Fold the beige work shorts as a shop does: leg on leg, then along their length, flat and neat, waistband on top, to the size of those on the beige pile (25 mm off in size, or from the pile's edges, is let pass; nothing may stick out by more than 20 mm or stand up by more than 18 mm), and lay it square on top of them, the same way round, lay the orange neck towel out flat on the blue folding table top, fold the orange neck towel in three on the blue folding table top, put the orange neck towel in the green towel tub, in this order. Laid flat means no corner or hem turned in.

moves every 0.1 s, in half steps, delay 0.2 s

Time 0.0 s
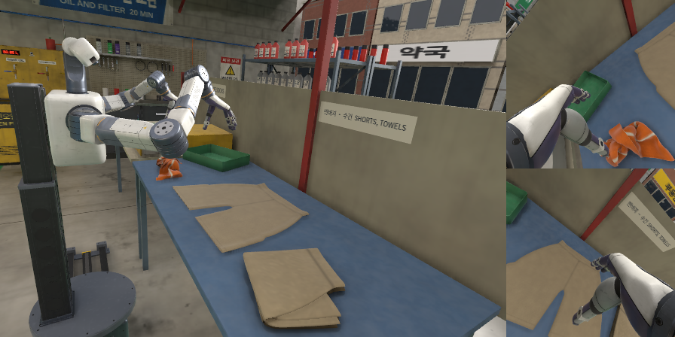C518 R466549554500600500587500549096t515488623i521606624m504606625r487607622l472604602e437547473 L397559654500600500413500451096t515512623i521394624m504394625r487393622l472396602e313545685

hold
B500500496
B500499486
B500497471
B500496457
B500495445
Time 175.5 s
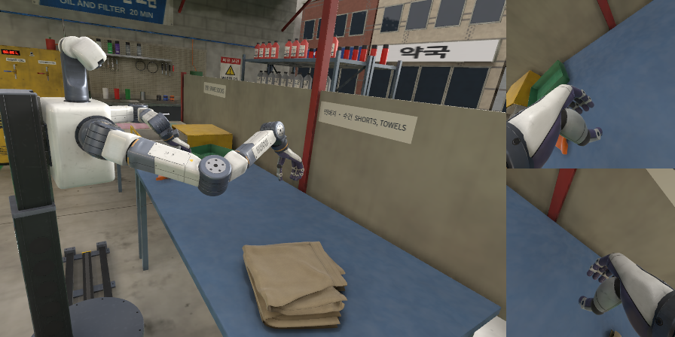C518 R538592541500600499586501551044t515517624i521576625m504577625r488577622l472579609e474569462 L419600581500600500433500426043t515482624i521424625m505424626r487423621l472421609e351552628

B507522556
B507518548
B507514539
B505511531
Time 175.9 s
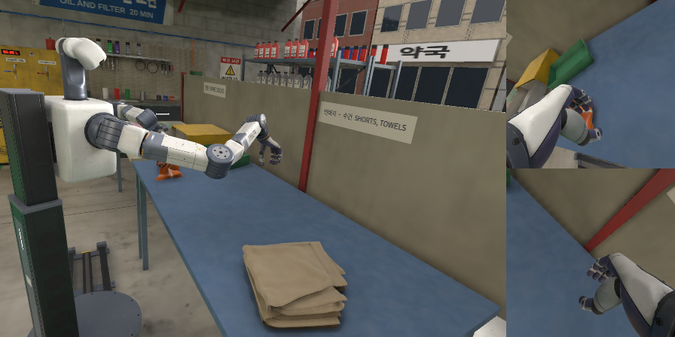C518 R520592588500600499574501567044t515517624i521576625m504577625r488577622l472579609e473569499 L396600604500600500448500414043t515482624i521424625m505424626r487423621l472421609e319552637

B503508522
B503504512
hold
hold
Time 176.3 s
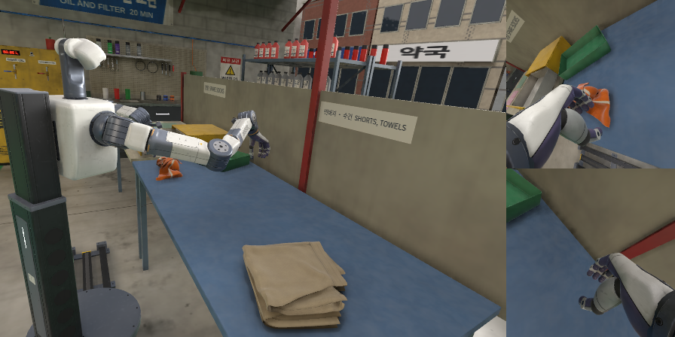C518 R509592610500600499568501574044t515517624i521576625m504577625r488577622l472579609e470569517 L383600615500600500457500410043t515482624i521424625m505424626r487423621l472421609e304552640

hold
hold
hold
hold
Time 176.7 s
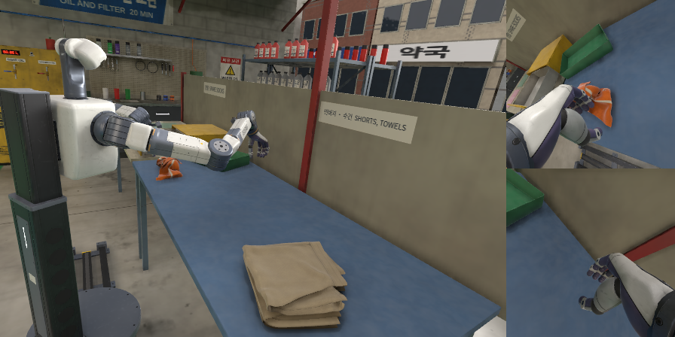C518 R509592612500600500567500574044t515517624i521576625m504577625r488577622l472579609e470569518 L383600615499600500457500410043t515482624i521424625m505424626r487423621l472421609e303552640

hold
hold
hold
hold
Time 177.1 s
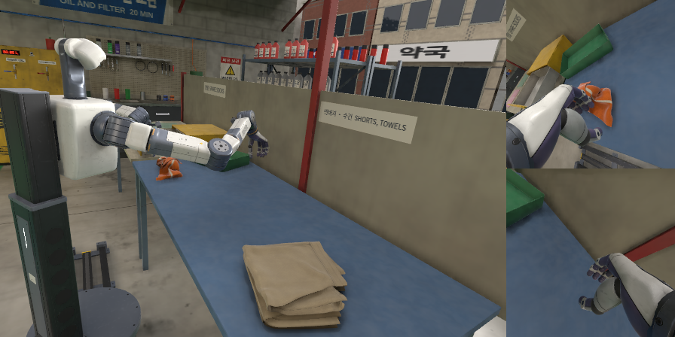C518 R508592612500600500567500574044t515517624i521576625m504577625r488577622l472579609e470569518 L383600615500600500457500409043t515482624i521424625m505424626r487423621l472421609e303552640

hold
R481502505t500496500i500504500m500504500r500504500l500504500 L486494514t500503500i500497501m499497500r500497500l500497500
R461502509502502499500 L472488528500498497500
R443502513 L461484540502496496500t500503500i500498500
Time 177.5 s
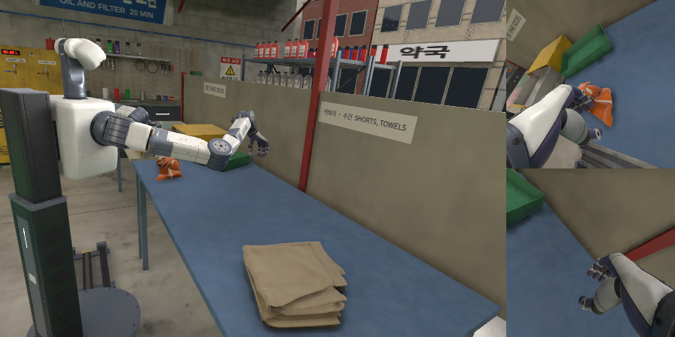C518 R508592612500600500567500574045t515517624i521576625m504577625r488577622l472579609e470569518 L382600616499600500457500410044t515482624i521423625m505424626r487423621l472421609e303552640

R439502514502502499500 L456484544503498495500
R436506516502502499500 L454482548503498495500
R429508517502502499500 L452480552501496494500
R421508518502502499500 L451478553501496494500
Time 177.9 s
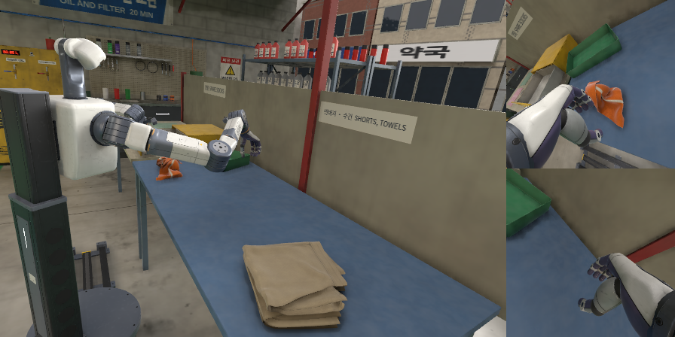C518 R497592614501600501568499573052t515513624i521580625m504581625r487581622l472583609e470571518 L375597624502600501459502409049t515485624i521421625m504421626r487420621l472418609e292551641

R416510517502502499500 L446478554503496495500
R413512517502504499500 L445476556503496495500
R410512517502504499500e486522527 L445476556502496493500
R406514518502504499500e483524532 L446476554502496493500
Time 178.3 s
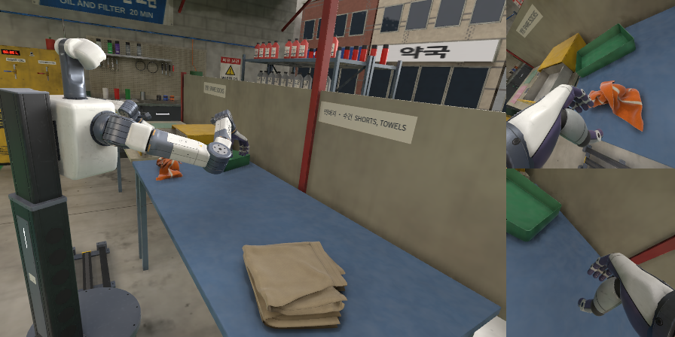C518 R482594618502600502569497572052t515513624i521580625m504581625r487581622l472583609e468573520 L365593634506600503462505408050t515486624i521421625m504421626r487420621l472418609e276550639

R402516519502502499500e479524535 L445476553504496492500
R397518517502502499500 L447474549505496491500
R398518514502504499500 L447476546505496491500
R394522512502504499500e483498542 L449476545505496491500
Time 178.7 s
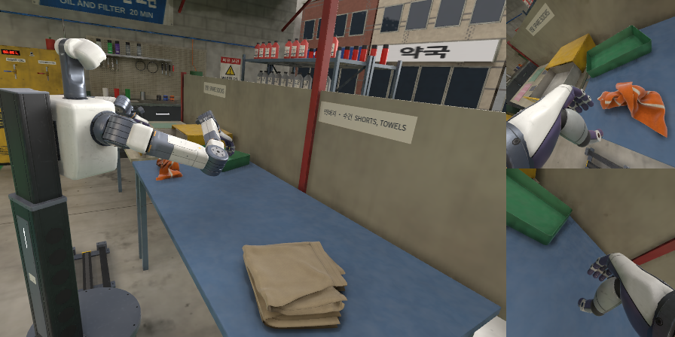C518 R463597622504600504571495570052t515513624i521580625m504581625r487581622l472583609e465578526 L354588645511599505464508407050t515486624i521421625m504421626r487420621l472418609e259549634

R394520512502504499500e490474544 L452476545507496489500
R391522512502504499500e491460549 L453478544507496489500
R390522510e484456557 L452478542505496488500
R387524507502502499500e478452562 L454478538505498488500
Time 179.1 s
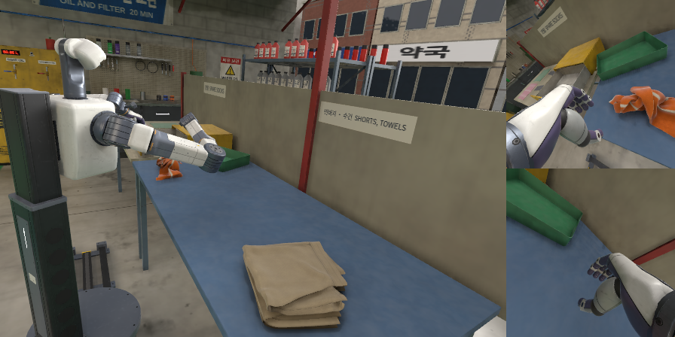C518 R442601624505600505573493568052t515513624i521580625m504581625r487581622l472583609e462578534 L345583654518598509468515407050t515486624i521421625m504421626r487420621l472418609e246549627

R389526506502504499500e469450569 L457478536505498488500
R390530505e463452569 L461480532507498489500
R397530504500504500500e455452571 L464482529505496491500
R403532502e452446568 L468484524505496491500
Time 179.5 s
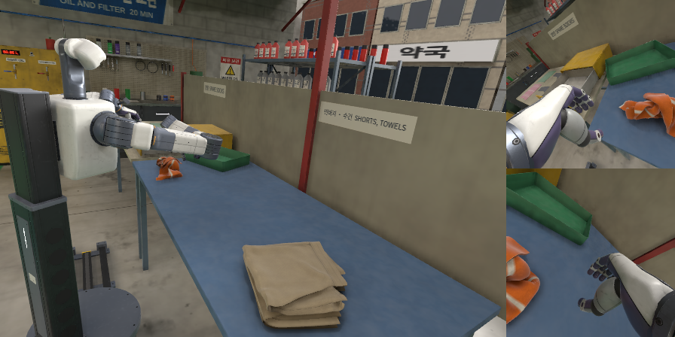C518 R420606626507600506575491566052t515513624i521580625m504581625r487581622l472583609e458568546 L336579662525596513471520407050t515486624i521421625m504421626r487420621l472418609e235549619

R409534502500502500500e445452566 L471486518505498491500
R419534502500502500500e445478556 L483490511
R427536503502504499500
R437538502
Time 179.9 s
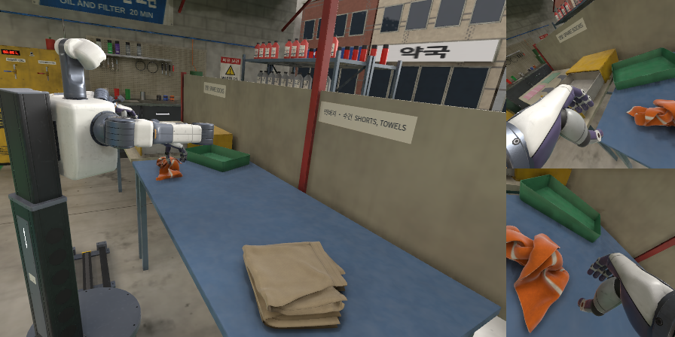C518 R400613627507600507576490565052t515513624i521580625m504581625r487581622l472583609e448559559 L330575667531594517474525407050t515486624i521421625m504421626r487420621l472418609e229550613

R446540503
R453542502
R460548502
R467548501500500500500
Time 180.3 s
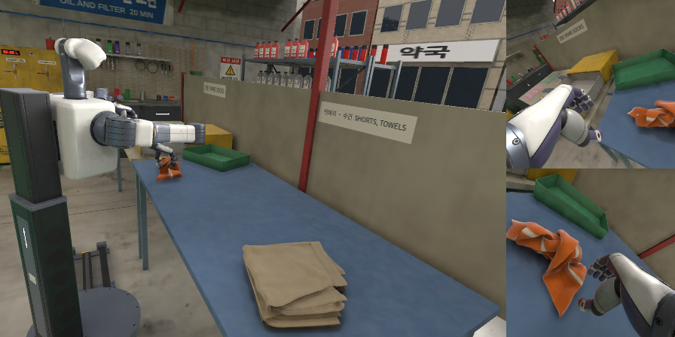C518 R388620627508599507577489563052t515513624i521580625m504581625r487581622l472583609e438561567 L330575667531593517474526407050t515486624i521421625m504421626r487420621l472418609e229549612

R476546502 L500500500
R486528501
R493512501
hold
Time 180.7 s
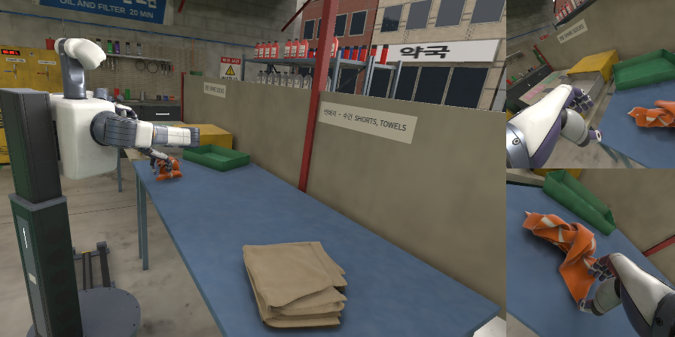C518 R382630628508599507577489563052t515513624i521580625m504581625r487581622l472583609e432567571 L330575667531593517474526407050t515486624i521421625m504421626r487420621l472418609e229549612

hold
hold
R500510500
R499520498
R499526498
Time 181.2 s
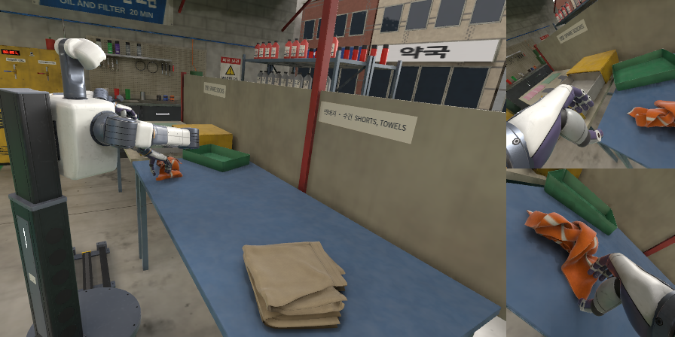C518 R382630628508599507577489563052t515513624i521580625m504581625r487581622l472583609e431568571 L330575667531593517474526407050t515486624i521421625m504421626r487420621l472418609e229549612

R499524498
R499516498
hold
hold
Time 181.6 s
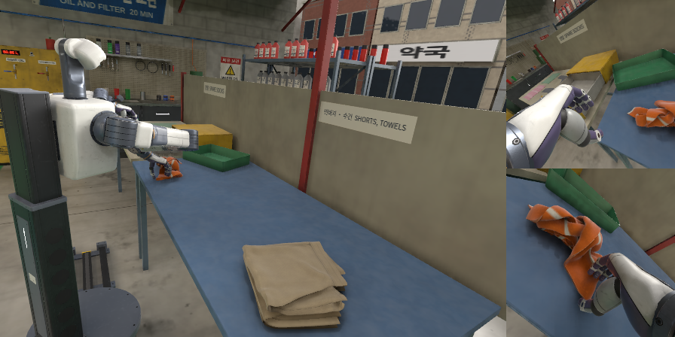C518 R381634627508599507577489563052t515513624i521580625m504581625r487581622l472583609e430570571 L330575667531593517474526407050t515486624i521421625m504421626r487420621l472418609e229549612

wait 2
R500502500
R500504500
R500506500
hold
R501504502
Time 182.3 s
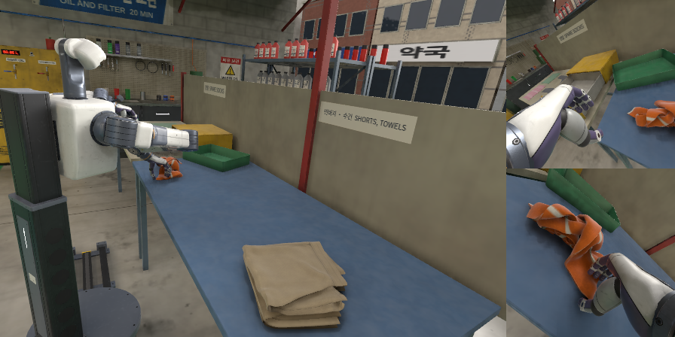C518 R381636627508599507577489563052t515513624i521580625m504581625r487581622l472583609e430571571 L330575667531593517474526407050t515486624i521421625m504421626r487420621l472418609e229549612

hold
R500504500
R500504500r500499499
hold
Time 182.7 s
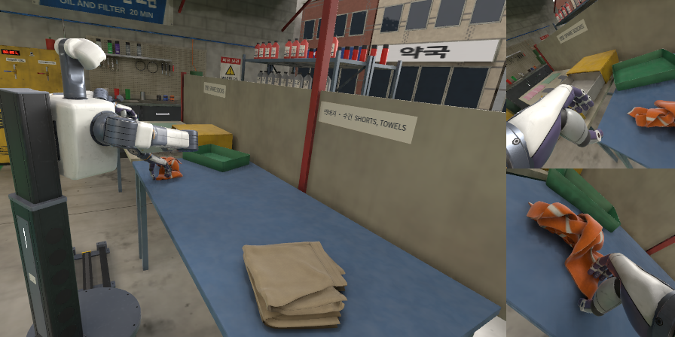C518 R381636627508599507577489563052t515513624i521580625m504581625r487581622l472583609e430571571 L330575667531593517474526407050t515486624i521421625m504421626r487420621l472418609e229549612

hold
Rt500501500i500499500m500499500r500499500l500499500
R501504502t500505500i500495500m500495500r500496501l500495500
R504504505
R507504505i500495500m500496500r500495500l500495500
R508504506t500504500i500496500m500496500r500495500l500495500
R507504505t500504500i500496500m500496500r500495500l500495500
R508504506t500504500i500496500m500496500r500495500l500495500
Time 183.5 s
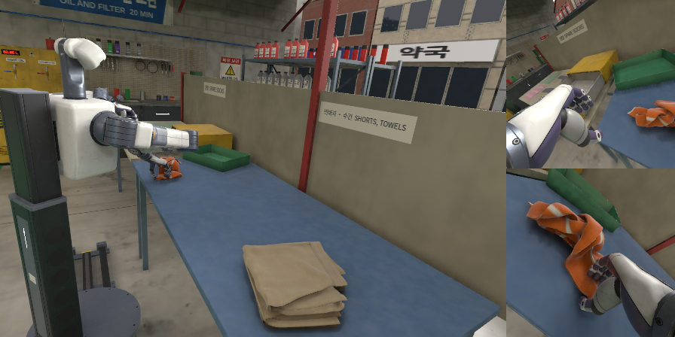C518 R382636628508599507577490563044t515516624i521575625m504576625r487576622l472578609e430571571 L330575667531593517474526407050t515486624i521421625m504421626r487420621l472418609e229549612

R508504506t500505500i500496500m500496500r500495500l500495500
R509502505t500505500i500496500m500496500r500495500l500495500
R508502504t500505500i500496500m500496501r500495500l500495500
R507504505t500505500i500496500m500496501r500495500l501495500
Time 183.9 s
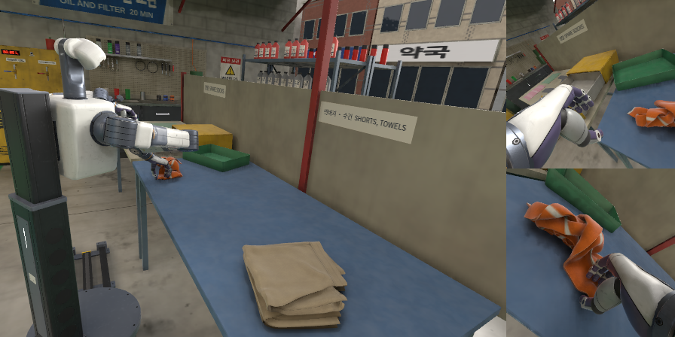C518 R383636629508599507577490563036t515519624i521569625m504570625r487570622l472571609e431571570 L330575667531593517474526407050t515486624i521421625m504421626r487420621l472418609e229549612

R507504505t500505500i500496500m500496500r500495500l501495500
R507504505t500505500i500496500m500495500r500495500l500495500
R507504505t500505500i500496500m500496500r500495500l500495500
R507502505t500505500i500496500m500496501r500495500l500495500
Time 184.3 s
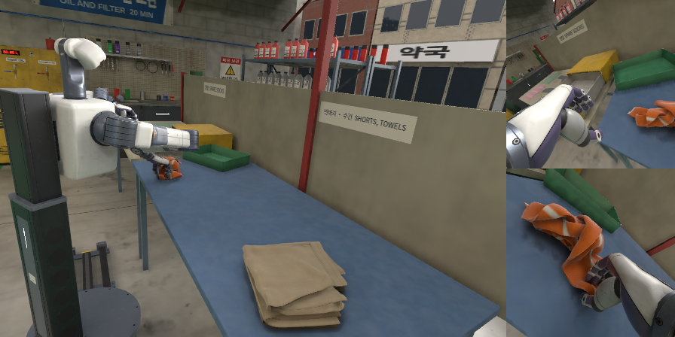C518 R384636630508599507577489563025t515525624i521564625m504565625r487564622l473565609e431570570 L330575667531593517474526407050t515486624i521421625m504421626r487420621l472418609e229549612

R507504505t500505500i500496500m500496501r500495500l500495500
R507504505t500505500i500496500m500496501r500495500l500495500
R505504503t500505500i500496500m500496500r500495500l500495500
R505504503t500506500i500496501m500496501r500495500l500495500
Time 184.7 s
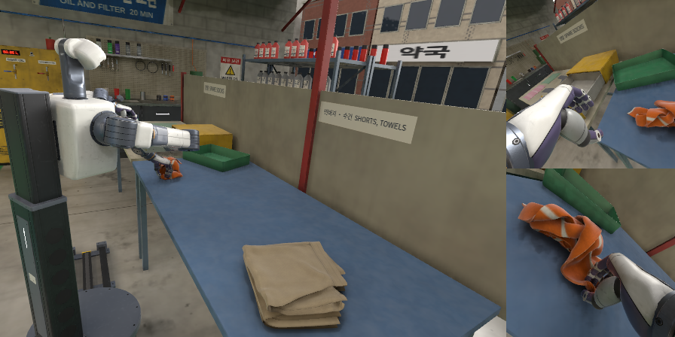C518 R385636630508599507577489563014t515530625i521560625m504559625r487559622l472559609e432570570 L330575667531593517474526407050t515486624i521421625m504421626r487420621l472418609e229549612

R504504505t500506499i500496500m500496500r500494500l500495500
Rt500507500i500494500m500496501r500494500l500496500
R500504500t500503499i500494499m500495500
Ri500493498m500499500
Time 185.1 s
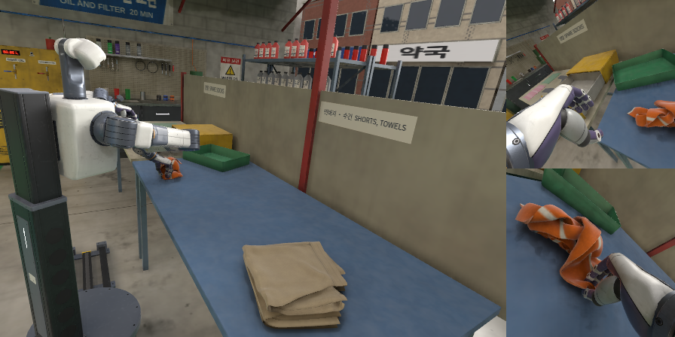C518 R386636631508599507577489563005t515534625i521555626m504553625r487553622l472553609e432570570 L330575667531593517474526407050t515486624i521421625m504421626r487420621l472418609e229549612

Rt502522493i499489496m500495498
Rt504537485i498485493m501492495
Rt505545478i497481490m501489494
hold
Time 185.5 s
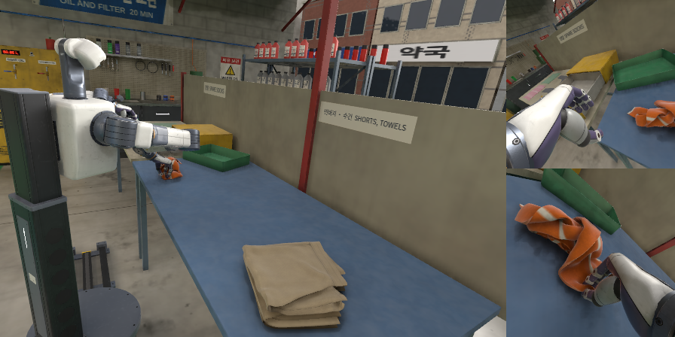C518 R387636632508599507577489563002t515532626i522549625m504551625r487548622l472549609e432570570 L330575667531593517474526407050t515486624i521421625m504421626r487420621l472418609e229549612

Ri498480490
hold
hold
R500484497500500500500t506542478i497477489
R502462496500500497500
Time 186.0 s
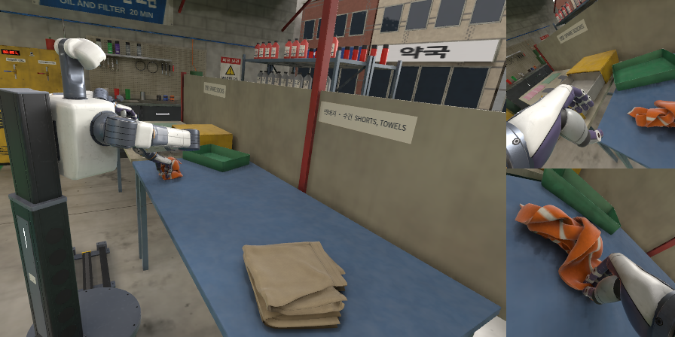C518 R386636632508599507577489563000t515536625i521551626m502551625r487548622l472549609e432570570 L330575667531593517474526407050t515486624i521421625m504421626r487420621l472418609e229549612

R506440495503500495500m503488494
R506430492506500495500
R511420488509500495500
R514416483511500494500e522428495
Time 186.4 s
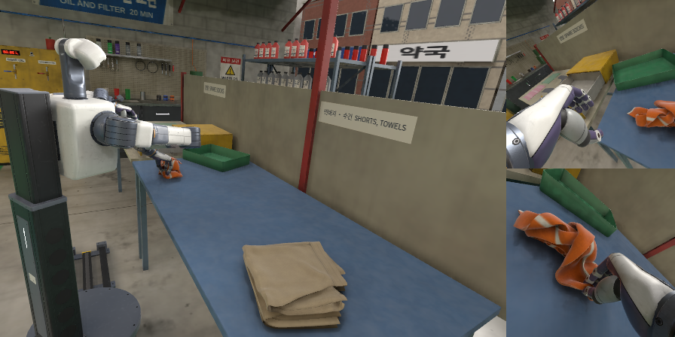C518 R387630631510599508576487563000t515536625i522550626m505552626r487547622l472549609e433566570 L330575667531593517474526407050t515486624i521421625m504421626r487420621l472418609e229550612

R519416479512498493500e524426491
R524416475513498494500e526418484
R525422474513498494500e525420480
R528428474512500495500
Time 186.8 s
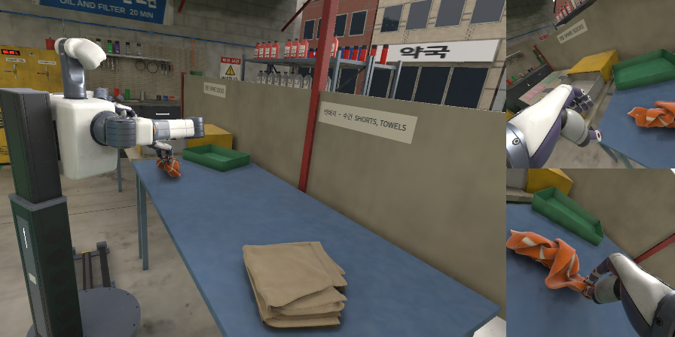C518 R389615629513598514576481563000t516536625i522551626m509552626r487547622l472549609e437553569 L330575667531593517474526407050t515486624i521421625m504421626r487420621l472418609e229549612

R527442476509500495500
R525454480507500496500e518456478
R514474489
hold
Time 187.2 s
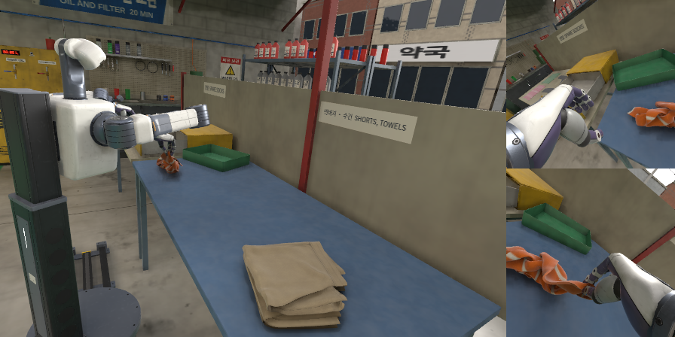C518 R395599623517596524574472561000t516536625i522551626m509552626r487547622l472549609e443541564 L330575667531593517474526407050t515486624i521421625m504421626r487420621l472418609e229550612

R500500500
hold
hold
hold
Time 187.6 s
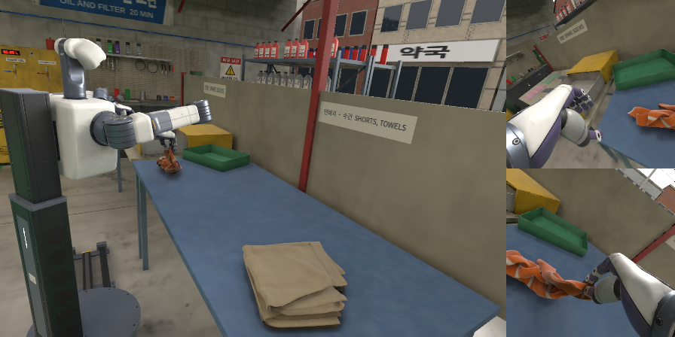C518 R397596622518595526574470561000t516536625i522551626m509552626r487547622l472549609e444537562 L330575667531593517474526407050t515486624i521421625m504421626r487420621l472418609e229549612

hold
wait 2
R507480496503498497500e502470490
R516458492506496498500e509446477
R525438490507494496500e519438464
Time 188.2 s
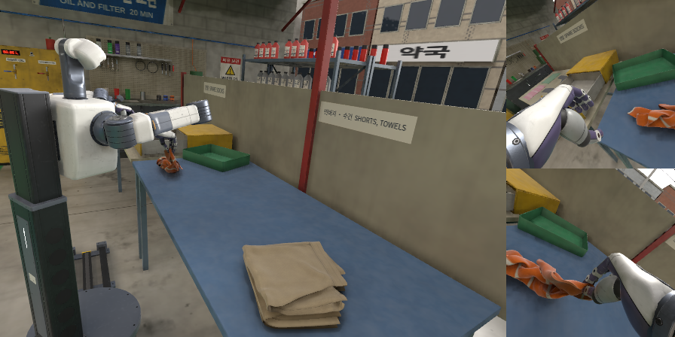C518 R397596622518595525574470561000t516536625i522551626m509552626r487547622l472549609e444537562 L330575667531593517474526407050t515486624i521421625m504421626r487420621l472418609e229549612

R527432488507494496500e525452458
R530422489509494495500e528454452
R532414489510494497500
R534408488512492495500
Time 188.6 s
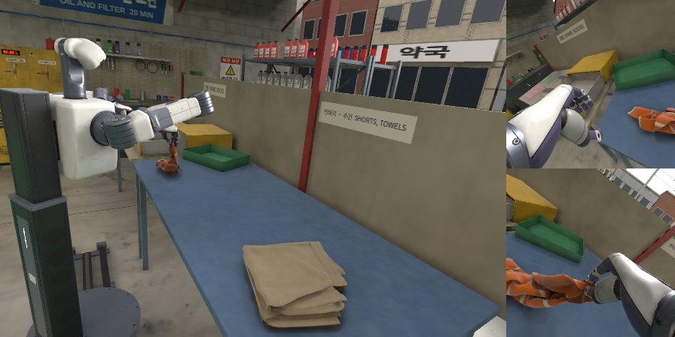C518 R401585620519593530571465562000t516536625i522551626m509552626r487547622l472549609e447526556 L330575667531593517474526407050t515486624i521421625m504421626r487420621l472418609e229549612

R537402485512492495500
R537398485513492494500
R538394487513492494500
R537392488511492494500
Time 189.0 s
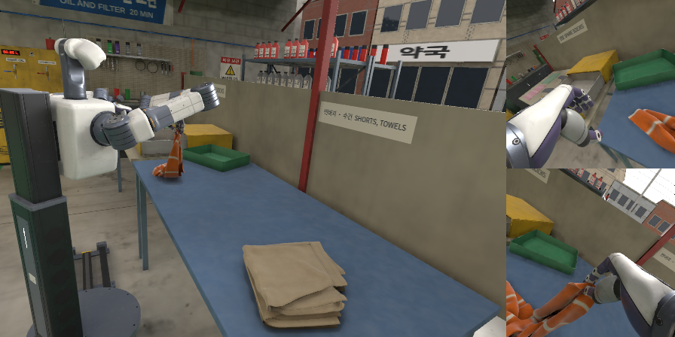C518 R408567618520590538567459562000t516536625i522551626m509552626r487547622l472549609e453518544 L330575667531593517474526407050t515486624i521421625m504421626r487420621l472418609e229550612

R537394488509492495500
R535394489509492495500
R535396489509492495500
R534400491507492496500
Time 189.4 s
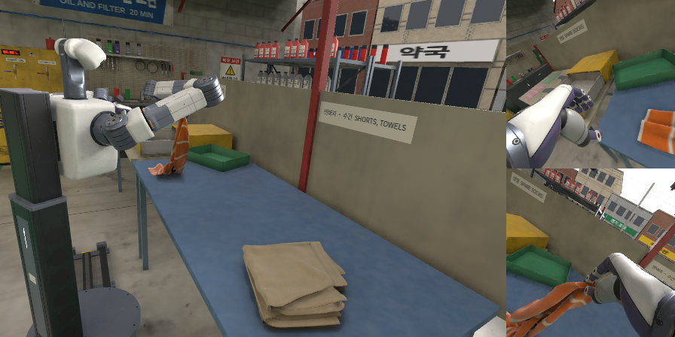C518 R416546616521586546562452562000t516536625i522551626m509552626r487547622l472549609e458512530 L330575667531593517474526407050t515486624i521421625m504421626r487420621l472418609e229550612

R529410492507494496500
R525418493507494496500
R523424494506494495500
R522432495505496496500
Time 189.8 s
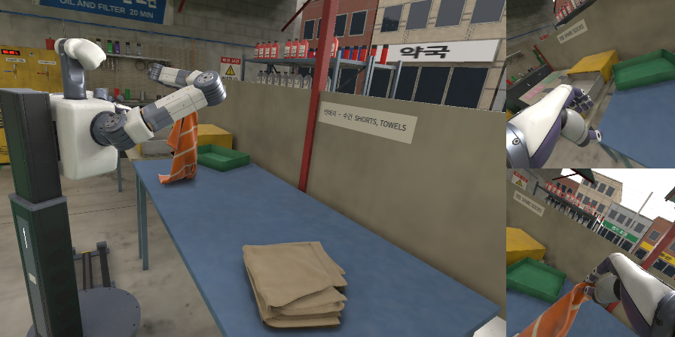C518 R422526614521583552557447563000t516537625i522551626m509552626r487547622l472549609e461509518 L330575667531593517474526407050t515486624i521421625m504421626r487420621l472418609e229550612

R516446494504496499500
R510468497
R504486499
R500498500502500499500
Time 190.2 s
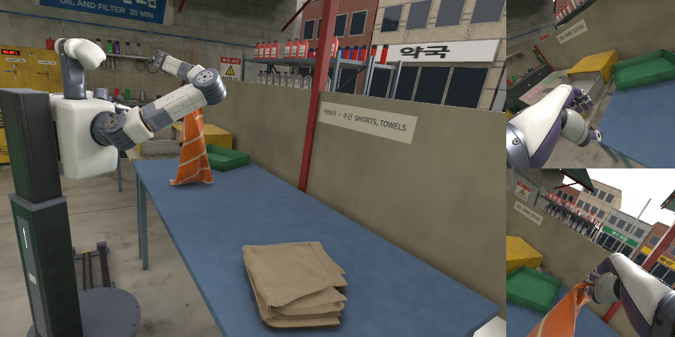C518 R426512613521581555554444563000t516537625i522551626m509552626r487547622l472549609e461508514 L330575667531593517474526407050t515486624i521421625m504421626r487420621l472418609e229550612

hold
hold
hold
hold
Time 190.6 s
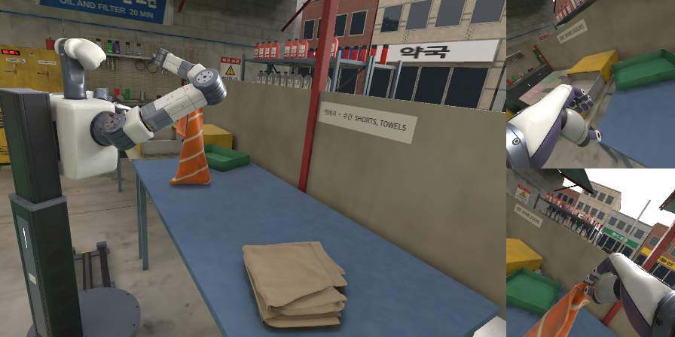C518 R427511613521580556553443562000t516537625i522551626m509552626r487547622l472549609e461508513 L330575667531593517474526407050t515486624i521421625m504421626r487420621l472418609e229550612

hold
hold
hold
hold
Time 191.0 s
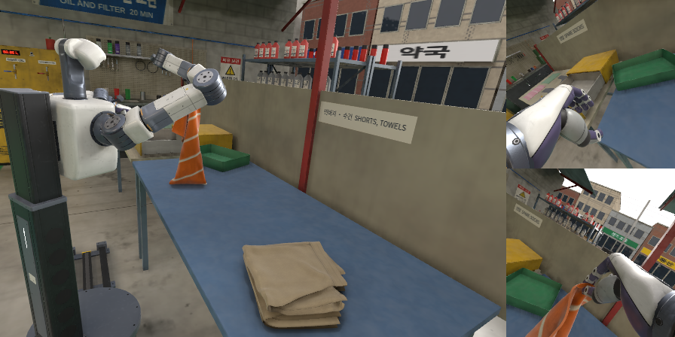C518 R427511613521580556553443562000t516537625i522551626m509552626r487547622l472549609e461508513 L330575667531593517474526407050t515486624i521421625m504421626r487420621l472418609e229550612

hold
hold
hold
hold
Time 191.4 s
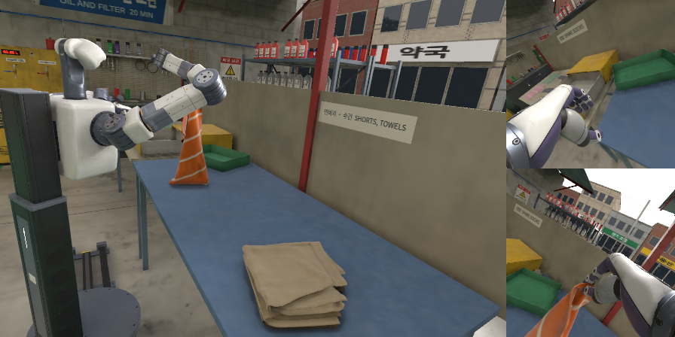C518 R427511613521580556553443562000t516537625i522551626m509552626r487547622l472549609e461508513 L330575667531593517474526407050t515486624i521421625m504421626r487420621l472418609e229550612

hold
hold
hold
hold
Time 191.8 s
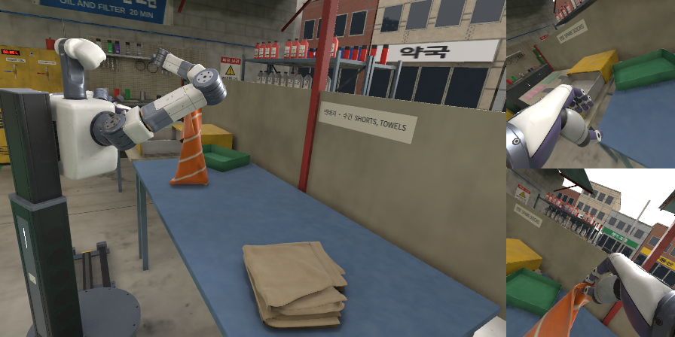C518 R427511613521580556553443562000t516537625i522551626m509552626r487547622l472549609e461508513 L330575667531593517474526407050t515486624i521421625m504421626r487420621l472418609e229550612

hold
hold
hold
hold
